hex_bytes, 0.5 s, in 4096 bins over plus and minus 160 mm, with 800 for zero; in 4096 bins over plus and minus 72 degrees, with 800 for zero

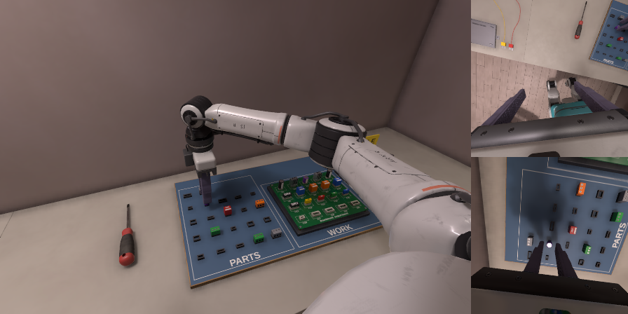R -87 469 490, 0 100 0, 31 0 -95, 30. L -285 131 31, 0 100 0, 74 0 68, 128. Base. Head -42 34. Camera 526, 0 57 82, 100 0 0

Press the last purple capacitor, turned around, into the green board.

8018038F57FF804802FFF800800800800800800000800800800800800
